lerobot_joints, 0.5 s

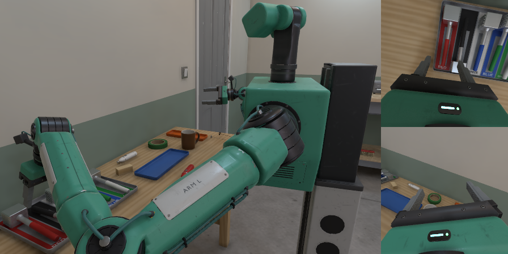R joints -3 25 59 139 -105 74 -39, 417 -490 293, 99 15 -7, 17 -90 41, 110. L joints 59 52 -46 99 -119 94 24, 666 360 142, 35 -1 -94, -17 -98 -6, 70. Torso joints 592. Base. Camera 88 834 523, 28 -92 -28, -96 -29 -1
{"right_j1.pos": -2.9, "right_j2.pos": 25.5, "right_j3.pos": 59.5, "right_j4.pos": 139.4, "right_j5.pos": -105.5, "right_j6.pos": 73.6, "right_j7.pos": -38.6, "right_grip.pos": 100, "left_j1.pos": 59.1, "left_j2.pos": 51.6, "left_j3.pos": -45.6, "left_j4.pos": 99.0, "left_j5.pos": -118.7, "left_j6.pos": 93.8, "left_j7.pos": 23.8, "left_grip.pos": 63, "t1.pos": 592.4, "forward.pos": 0.0, "left.pos": 0.0, "turn_left.pos": 0.0}

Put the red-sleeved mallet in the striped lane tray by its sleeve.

{"right_j1.pos": -2.9, "right_j2.pos": 25.5, "right_j3.pos": 59.5, "right_j4.pos": 139.4, "right_j5.pos": -105.5, "right_j6.pos": 73.7, "right_j7.pos": -38.6, "right_grip.pos": 100, "left_j1.pos": 59.3, "left_j2.pos": 51.8, "left_j3.pos": -45.4, "left_j4.pos": 99.2, "left_j5.pos": -118.3, "left_j6.pos": 94.3, "left_j7.pos": 23.8, "left_grip.pos": 63, "t1.pos": 592.5, "forward.pos": 0.1, "left.pos": 0.2, "turn_left.pos": 0.0}
